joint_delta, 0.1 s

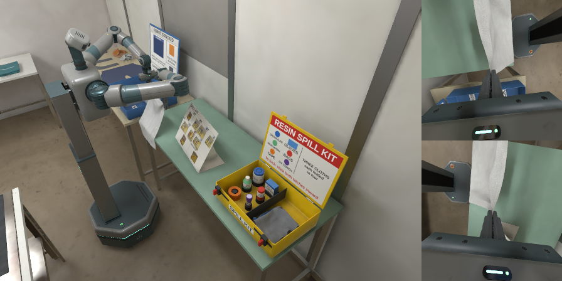R joints 95 33 -101 120 -88 78 -3, 495 -105 1081, -4 5 -100, 100 -3 -4, 2. L joints 109 35 -120 120 -82 64 -13, 501 154 1080, -4 -5 -100, -100 2 4, 2. Torso joints 855. Base. Camera -177 -1665 2094, 43 65 -63, 81 -58 -4

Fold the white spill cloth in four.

R497493490454482490464498 L485489501452487494472498 B500500500
